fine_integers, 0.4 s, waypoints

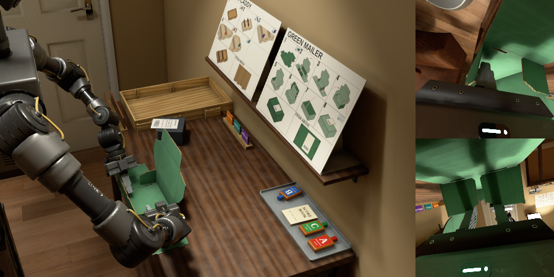R 419 -30 844, -3 94 -35, -100 -4 -1, 37. L 364 129 812, 12 -60 -79, 98 21 0, 0. Base. Camera 131 -1293 1969, 30 78 -55, 93 -36 0
41907,-3015,84354,-15038,14381,10297,3658,36354,12947,81164,16215,19975,-5584,0,0,0,0

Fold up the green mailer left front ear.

41781,-3113,83659,-15056,14513,10270,3745,39613,13144,85203,16002,20047,-5635,48,-2,0,0
